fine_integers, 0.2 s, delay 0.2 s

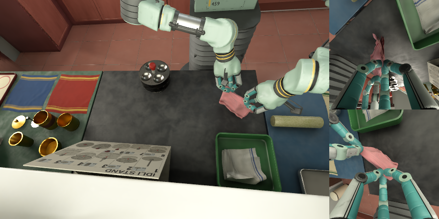R 502 11 153, 22 28 -93, -57 -74 -36, 0, tips 0 -9 147, 7 3 147, -8 1 146. L 572 76 156, -18 -27 -95, 98 -7 -16, 0, tips 0 6 147, 7 -8 149, -7 -1 148. Base. Camera 894 -147 751, -43 -14 -89, -9 99 -12
50191,1061,15264,-26402,8954,-1704,17,0,-909,14720,709,272,14675,-751,97,14581,57221,7574,15601,21835,20919,-4919,0,0,633,14729,663,-782,14854,-719,-146,14791,0,0,0

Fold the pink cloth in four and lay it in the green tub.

54984,941,16356,-27846,3835,-496,2336,0,1394,13300,-2023,-1229,12514,1852,-1091,12526,58595,9902,16518,16687,24708,-4593,418,0,-607,14085,-1093,621,13683,1135,647,13646,-1,-19,3
